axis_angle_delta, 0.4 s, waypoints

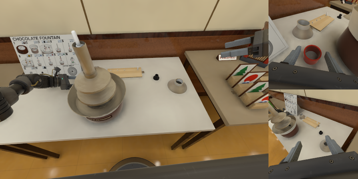R 491 -409 390, 55 61 -57, 74 -67 0, 73. L 703 326 49, 40 -78 -48, -89 -45 0, 73. Base. Camera 126 -7 641, 62 -6 -78, -9 -100 0

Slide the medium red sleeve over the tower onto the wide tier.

right position: 0.0 0.0 0.0
left position: 0.4 -1.0 -1.9; rotation: 0.62 -0.13 0.77 0.1
base: 0.0 0.0 0.0
